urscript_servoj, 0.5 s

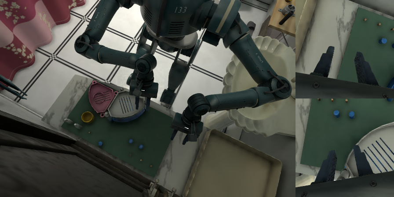R joints 68 7 -73 106 -138 97 66, 445 74 165, 48 18 -86, 34 -94 0, 33. L joints 72 62 -73 117 -122 80 60, 498 272 155, 47 4 -88, 9 -100 0, 40. Torso joints 370. Base. Camera 655 178 899, -33 -13 -94, -45 89 3
servoj([1.1815, 0.1287, -1.2718, 1.8573, -2.4085, 1.7008, 1.1487]) # right
rq_move(178) # right
servoj([1.2495, 1.0770, -1.2772, 2.0421, -2.1232, 1.3942, 1.0547]) # left
rq_move(161) # left
set_torso([0.370])
set_base([0.000, 0.000, 0.0000])

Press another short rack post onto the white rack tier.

servoj([1.2227, 0.3485, -1.1732, 1.8384, -2.3417, 1.6662, 1.0744]) # right
rq_move(161) # right
servoj([1.2484, 1.0770, -1.2777, 2.0420, -2.1241, 1.3929, 1.0550]) # left
